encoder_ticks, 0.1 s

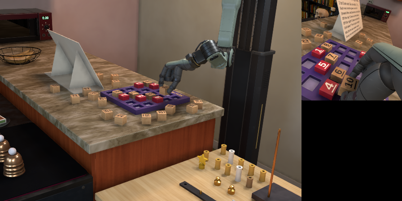R joints -30 10 103 -53 -109 104, 561 73 81, 36 -12 -92, 4 -99 15, 17, tips 20 32 149, 20 83 150, 8 53 78, -13 50 69. Torso joints 806. Base. Camera 1623 1278 585, -59 -73 -33, -78 62 4
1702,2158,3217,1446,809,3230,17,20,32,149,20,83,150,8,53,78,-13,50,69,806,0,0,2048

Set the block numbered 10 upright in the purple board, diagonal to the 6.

1691,2161,3177,1454,787,3280,2,20,37,148,21,77,149,8,53,78,-13,50,70,806,0,0,2048
